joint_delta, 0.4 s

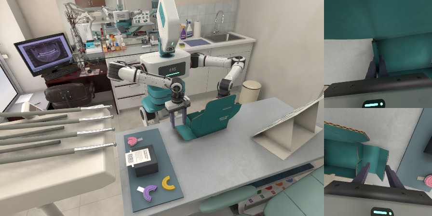R joints 122 31 -118 102 117 -72 64, 445 -122 88, 0 6 -100, -6 -100 -6, 60. L joints 95 40 -97 101 -87 86 -122, 464 173 15, 1 0 -100, -6 -100 0, 9. Torso joints 301. Base. Camera 1100 -512 742, -75 33 -58, 43 90 -4

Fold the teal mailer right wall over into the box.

R521613465540476487433440 L497499499497501498499491 T498 B500500500
